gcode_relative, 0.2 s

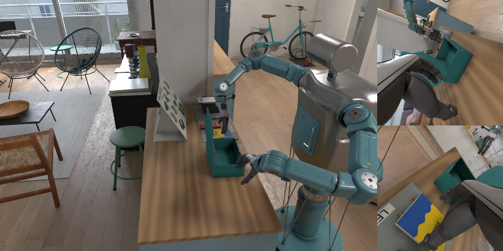R 500 -250 923, 14 0 -99, -4 100 0, 96, tips 15 -10 124, 21 103 125, 4 104 125. L 528 269 1006, 43 -20 -88, 9 98 -18, 62, tips 15 -8 124, 21 -85 125, 4 -86 125. Base. Camera 809 1114 1737, -7 -86 -50, -100 10 -2

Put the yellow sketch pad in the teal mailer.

T1 G91 G1 X0.1 Y1.3 Z-15.9 A0.0 B0.0 C-0.5 S96.0
T2 G91 G1 X0.0 Y0.0 Z0.0 A0.0 B0.0 C0.0 S62.5
